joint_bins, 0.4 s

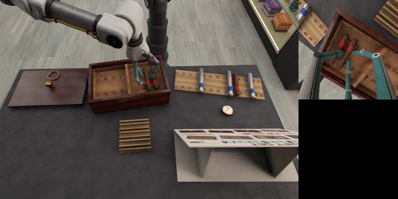R joints 56 85 -71 124 -98 71 -28, 348 -304 932, 6 12 -99, -39 -91 -14, 31, tips 0 -23 200, 18 11 199, -18 11 199. Torso joints 436. Base. Camera 775 -543 1541, -45 27 -85, 54 84 -2

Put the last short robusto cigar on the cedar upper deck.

132 130 132 130 133 134 128 49 128 128 128 128 128 128 127 128 128 128 128 128 128
